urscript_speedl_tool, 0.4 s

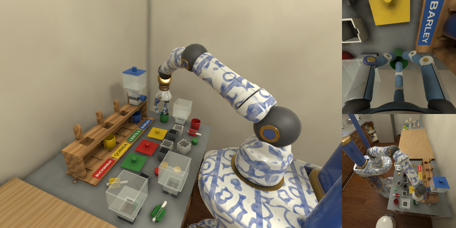R -12 527 904, 0 100 -1, -64 0 77, 18, tips 0 -17 146, 15 9 147, -14 8 146. Base. Camera 609, 4 51 86, 100 -7 0

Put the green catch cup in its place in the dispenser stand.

speedl(in_tool([-0.002, 0.001, 0.000, 0.00, 0.00, 0.00]), a=5)
rq_move(223)
set_thumb([0.000, 0.000, 0.000])
set_index([0.000, 0.000, 0.000])
set_middle([0.000, 0.000, 0.000])
set_base([0.000, 0.000, 0.000])
